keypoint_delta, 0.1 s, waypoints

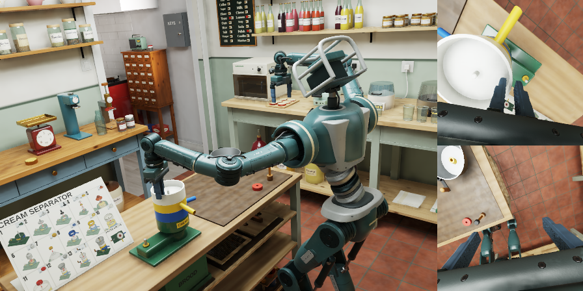R 287 472 1909, 0 100 0, 77 0 64, 110. L -281 634 1239, 0 100 1, -32 1 -95, 15. Base. Camera 870, -3 35 94, 100 10 0

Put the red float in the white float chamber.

R500500500 L507461507500501500500501500 B500500500
